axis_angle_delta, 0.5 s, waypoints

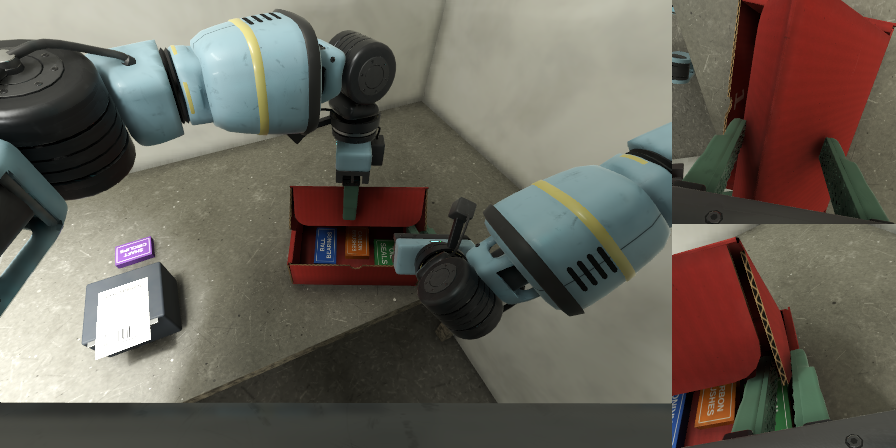R 497 -145 111, 86 -2 -51, -2 -100 0, 13. L 523 -23 164, -14 2 -99, 99 -3 -14, 61. Base. Head 0 52. Camera 169 0 546, 62 0 -79, 0 -100 0

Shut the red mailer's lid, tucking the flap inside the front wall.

right position: -3.1 -3.2 -0.2; rotation: 0.04 1.00 -0.03 11.4; gripper: 1.9
left position: 0.2 0.0 -0.2; rotation: -0.23 -0.97 -0.01 0.3; gripper: 6.0
base: 0.0 0.0 0.0
head: 0.1 -0.1
